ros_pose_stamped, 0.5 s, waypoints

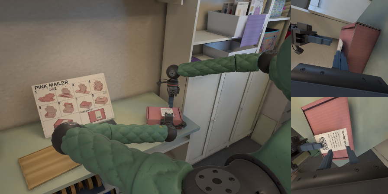R 860 -162 120, -15 7 -99, 89 -42 -16, 43. L 795 -110 84, 85 -50 -16, -14 8 -99, 0. Base. Camera -66 473 782, 78 -39 -49, -42 -91 4
right_pose: {position: {x: 0.8604, y: -0.1625, z: 0.1200}, orientation: {x: -0.840, y: -0.536, z: 0.042, w: 0.070}}
right_gripper: {position: 0.0431}
left_pose: {position: {x: 0.7955, y: -0.1102, z: 0.0843}, orientation: {x: -0.379, y: 0.661, z: -0.564, w: 0.318}}
left_gripper: {position: 0.0000}
base: {forward: 0.0000, left: 0.0000, turn_left: 0.000}

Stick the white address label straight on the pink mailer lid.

right_pose: {position: {x: 0.8677, y: -0.1454, z: 0.0908}, orientation: {x: -0.841, y: -0.536, z: 0.041, w: 0.069}}
left_pose: {position: {x: 0.7958, y: -0.1101, z: 0.0844}, orientation: {x: -0.379, y: 0.662, z: -0.564, w: 0.318}}
left_gripper: {position: 0.0002}
base: {forward: 0.0001, left: 0.0000, turn_left: 0.000}
